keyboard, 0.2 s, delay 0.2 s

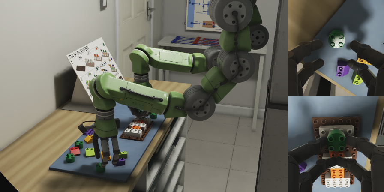R -5 658 1586, 0 100 1, 96 0 -27, 25, tips 18 -19 146, 18 21 147, -18 5 141, -18 -5 141. L -119 667 1221, 0 100 0, -42 0 91, 43, tips 18 29 147, 18 -29 147, -18 -29 146, -18 29 147. Base. Camera 724, 0 34 94, 100 -1 0

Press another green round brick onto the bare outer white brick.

R> x15 L> f11 x1
